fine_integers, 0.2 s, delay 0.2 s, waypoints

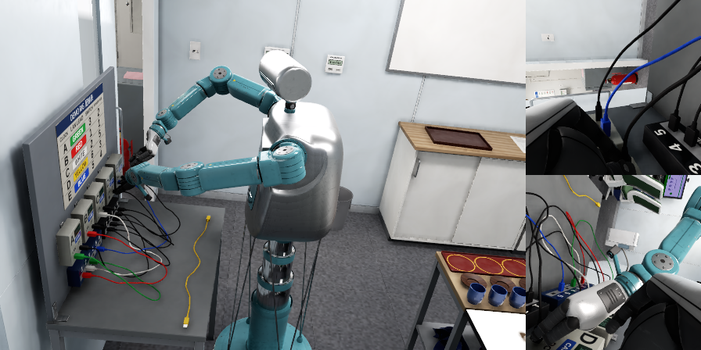R 593 -119 292, 75 32 -58, -39 92 0, 13, tips 15 27 125, 15 66 125, 7 44 74. L 644 -80 183, 72 -5 -69, 8 100 0, 0, tips 21 -39 123, 16 -57 126, 7 -45 63. Base. Camera 166 1502 1138, -4 -89 -46, -99 -1 10
59254,-11887,29210,-4404,21483,2244,1301,1536,2699,12465,1526,6648,12519,665,4351,7399,64398,-8046,18320,888,23334,-353,0,2147,-3852,12336,1586,-5739,12600,662,-4477,6261,0,0,0

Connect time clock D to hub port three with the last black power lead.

59345,-11873,29159,-4374,21523,2197,1312,1586,2629,12474,1506,6685,12523,661,4347,7405,64382,-7859,18224,805,23308,-327,0,2362,-7500,10250,2439,-1857,10214,658,-4477,6275,-3,35,2
